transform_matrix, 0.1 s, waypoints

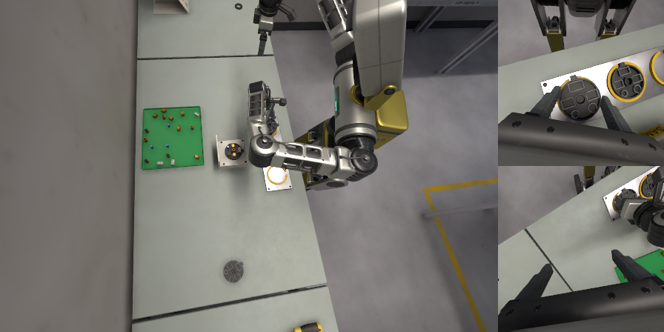R 392 -248 299, 0 0 -100, 0 100 0, 110. L 297 -37 55, -41 11 -90, 25 97 0, 74. Base. Camera 423 519 953, -6 -35 -93, -99 -12 10
right matrix: -1.000 0.002 0.000 0.392 0.002 1.000 0.002 -0.248 0.000 0.002 -1.000 0.299; gripper: 0.110
left matrix: -0.874 0.253 -0.415 0.297 0.229 0.968 0.107 -0.037 0.428 -0.002 -0.904 0.055; gripper: 0.074
base: 0.000 0.000 0.000

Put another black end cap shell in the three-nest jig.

left matrix: -0.878 0.246 -0.410 0.297 0.225 0.969 0.100 -0.038 0.422 -0.005 -0.906 0.050; gripper: 0.064
